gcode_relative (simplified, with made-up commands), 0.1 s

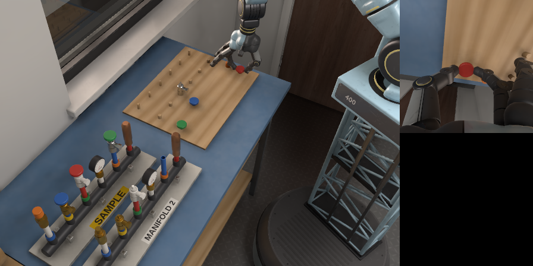R 100 -589 60, 2 -4 -100, 58 -82 4, 30, tips 0 -28 175, 30 109 169, 0 25 177, -30 110 168. Base. Camera 1024 362 1154, -40 -52 -75, -81 59 2

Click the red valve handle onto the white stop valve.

G91 G1 X0.0 Y0.0 Z0.0 A0.0 B0.0 C0.0 S15.9
M100 (index) 0.0 -3.1 1.7
M100 (ring) 0.0 -2.4 1.6
